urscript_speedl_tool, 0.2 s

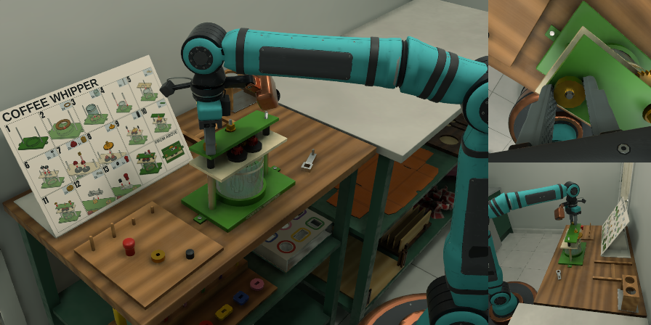R -73 653 998, 0 100 0, -13 0 99, 29. Base. Camera 847, 0 58 82, 100 0 0

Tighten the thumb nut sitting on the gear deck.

speedl(in_tool([0.000, 0.000, 0.000, 0.00, 0.00, 0.00]), a=5)
rq_move(163)
set_base([0.000, 0.000, 0.00])
